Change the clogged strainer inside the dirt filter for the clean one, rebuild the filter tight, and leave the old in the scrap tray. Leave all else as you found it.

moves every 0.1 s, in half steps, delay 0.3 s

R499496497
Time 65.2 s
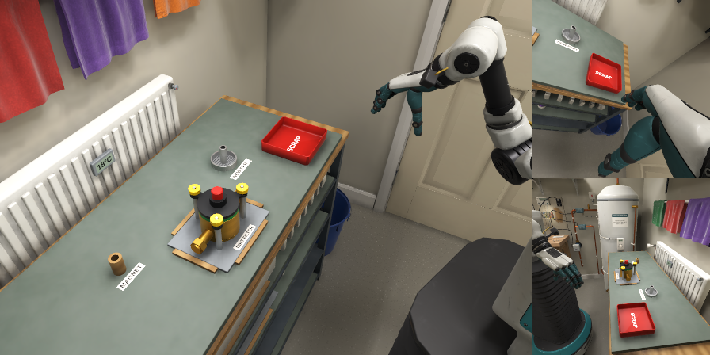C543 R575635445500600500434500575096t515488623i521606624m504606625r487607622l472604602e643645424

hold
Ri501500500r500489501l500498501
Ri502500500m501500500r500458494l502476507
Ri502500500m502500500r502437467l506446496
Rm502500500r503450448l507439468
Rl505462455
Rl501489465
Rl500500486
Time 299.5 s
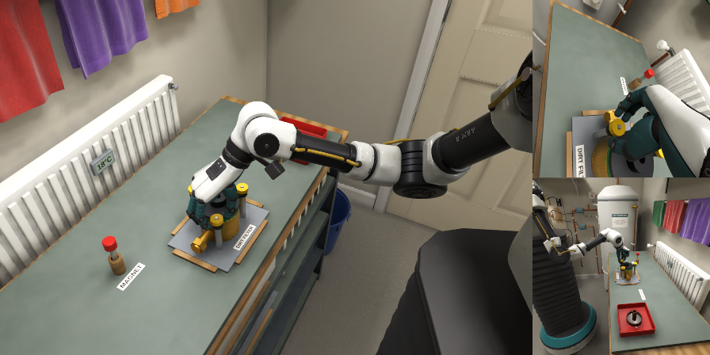C543 R475661389499600501413500450032t515523624i524571625m506570625r490541566l478540559e573627392

hold
R501498498501502498500t500505500i500496500m500494500
Rt500499500i500495500
R501498498500504500500t501505499i500498500m500497499r500500499
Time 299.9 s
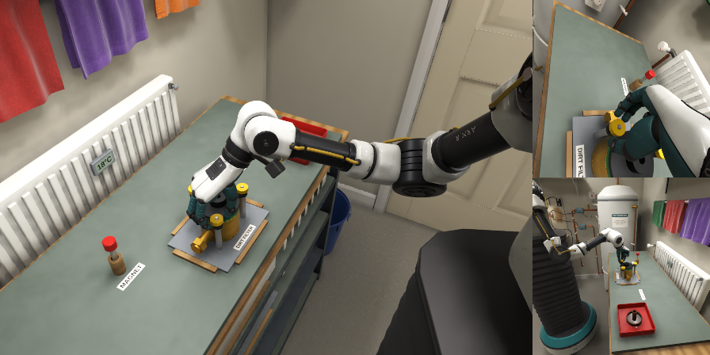C543 R475661389500600500413500451026t515526624i524568625m507567626r490541566l479540560e573627392

R501498498500508500500t501514496i499495498m500494497r500500497l500500498
R501498498500524500500t502521493i499492497m500491495
R501498498500554500500m499490496r500500497l500500497
R499496497500582500500t502519494i499491498m499489496r500500497
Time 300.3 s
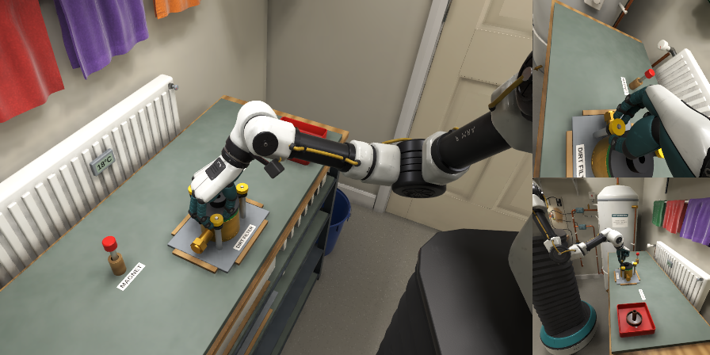C543 R475661389500600500412500453021t515528624i524565625m507565625r490541565l479540559e573627392

R500496496502594501500l501500498
R499496497502596501500r499500497l501501498
R499498497502596501500l501501498
R501498498501584498500t505519494r500500497l500500498
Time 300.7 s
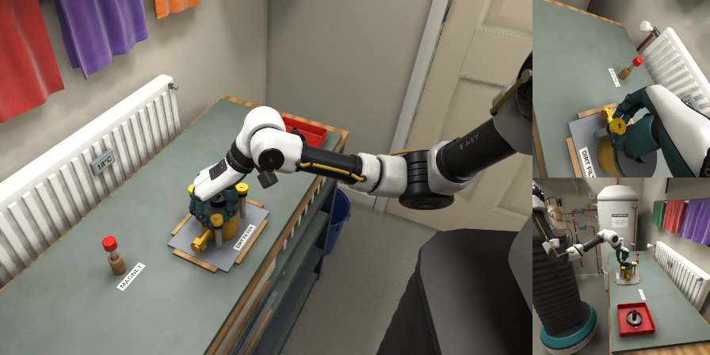C543 R475661389501600500400501491019t515530624i524564625m506564625r491541562l479540556e575633380

R501496498501550498500r500501497l500500498
hold
Rt509518494r500501498l500501498
hold
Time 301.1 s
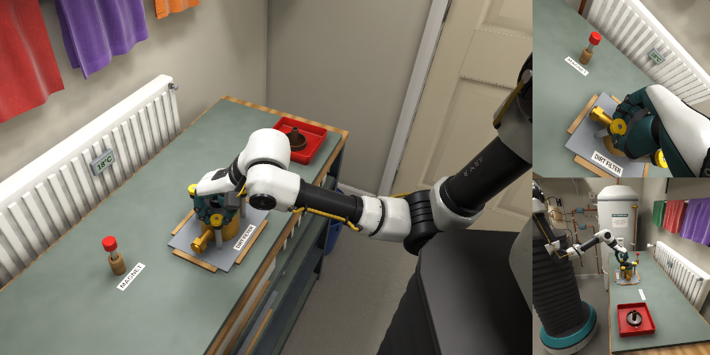C543 R475661389500600499412500548018t511530623i525563625m506564625r490541559l479540554e571638363

Rt508516496i498494498m500491497r500501499
Rt503507499i499497499m500496499
Rt499499500i500501500m500501500r500500501l500499501
R500492500t499497500i500503500m500503500
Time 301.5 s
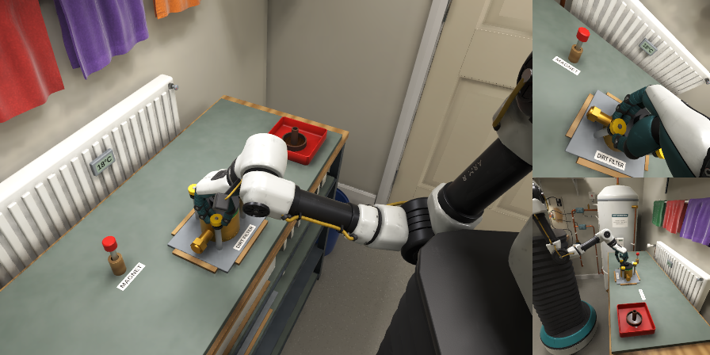C543 R475661389500600500414500550019t511530624i525563625m506564625r490542556l478541551e571638363

R500484500t500496500i500504500m500504500
R501474498t502490500i499509500m500509500r500499502l501499502
R499466497t504492500m500507500r500500504l501498503
R482468492500492500500r500499503l500499505
R458476486500482500500l500500504
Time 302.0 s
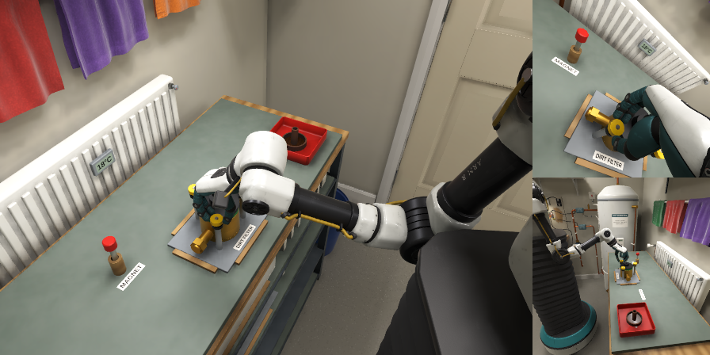C543 R475659389500600500414500551030t511525624i525569625m506570626r490541558l478540553e570638363

R420484476500466500500t501500501r500500502
R388492468500454500500r500500502l501500502
R368496461500446500500
R364502461500446500500t501500500r500500502
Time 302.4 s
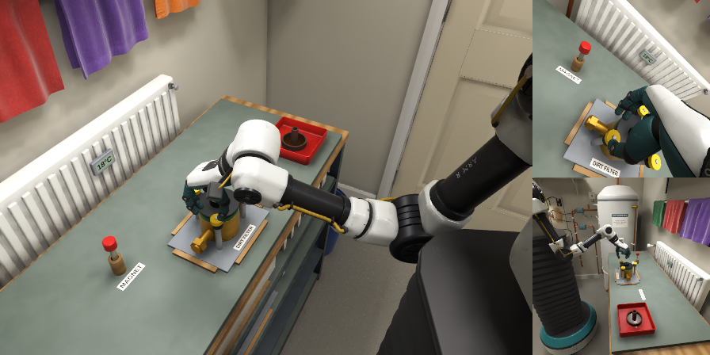C543 R468654387500600500409501540040t514519624i524574625m506574625r490541562l478539558e562636363

R372502463501448503500l500500501
R384502466501452503500r500500502
R400502470501458503500
R420502476499466502500r500500502
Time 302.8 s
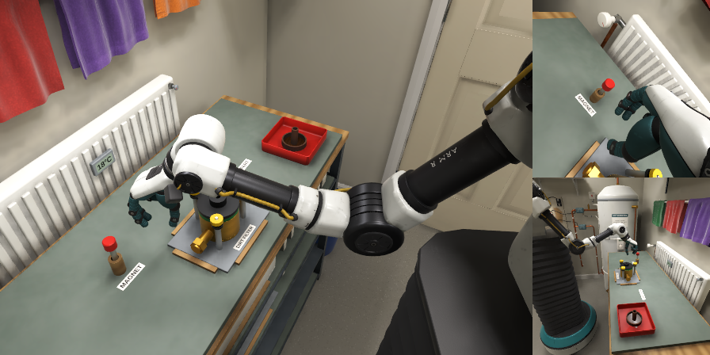C543 R441655380501600500400501505040t515519625i524574625m506574625r491541564l479539559e540625360

R443502482499476502500
R472500489
hold
hold
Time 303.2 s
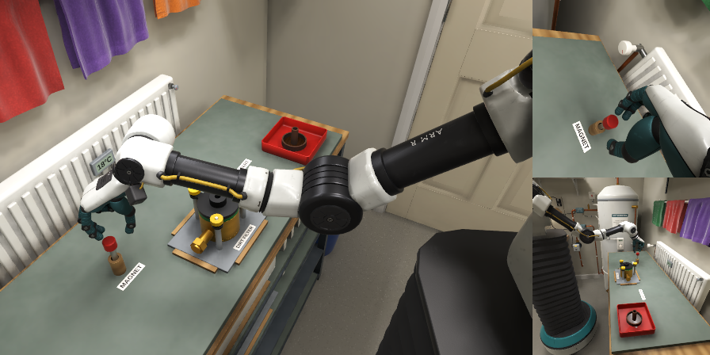C543 R424656375501600500402501481040t515519624i524574625m506574625r491541566l479539560e524610360

hold
R504502497502498501500
R504510497
R504520497
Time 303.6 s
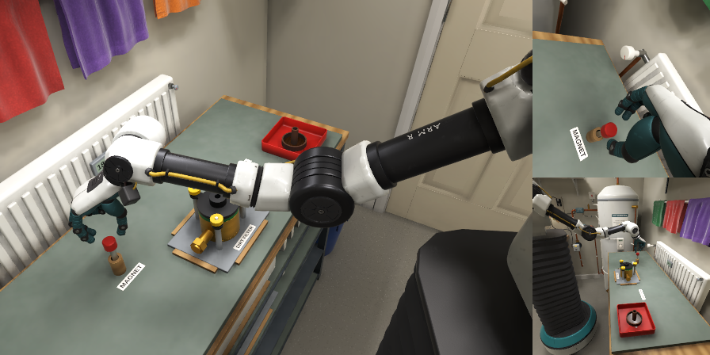C543 R423656375500600500402500480040t515519624i524574625m506574625r491541566l479539560e523609359

R502524497
R502520497
R502516497
R503508499499500502500
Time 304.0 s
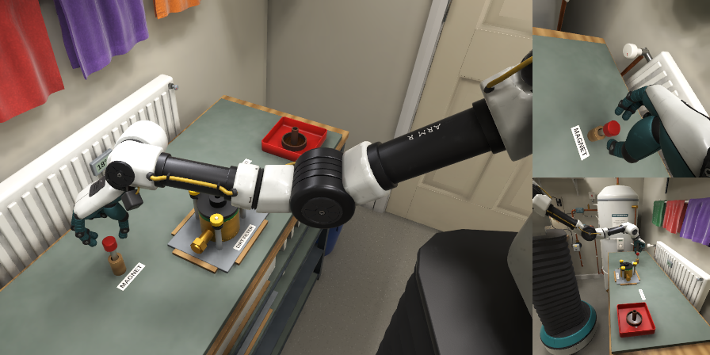C543 R423660375500600501402500479040t515519624i524574625m506574625r491541566l479539560e523609359

R503504499
R503500499
hold
hold
